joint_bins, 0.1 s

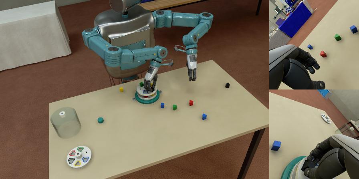R joints 102 -4 -102 91 78 -114 161, 451 -8 84, 3 -1 -100, 38 -92 2, 15, tips 15 30 124, 24 60 125, 7 61 126. L joints 87 65 -80 125 58 -64 47, 499 232 110, 0 0 -100, -95 30 0, 29, tips 15 -25 124, 24 -69 125, 6 -69 125. Torso joints 235. Base. Camera 1399 -414 941, -74 23 -64, 38 92 -10

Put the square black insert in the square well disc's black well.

128 128 128 128 128 128 128 51 128 127 128 128 128 128 128 128 128 128 117 126 123 126 129 130 77 128 128 128 128 128 128 128 128 128 128 128 128 128
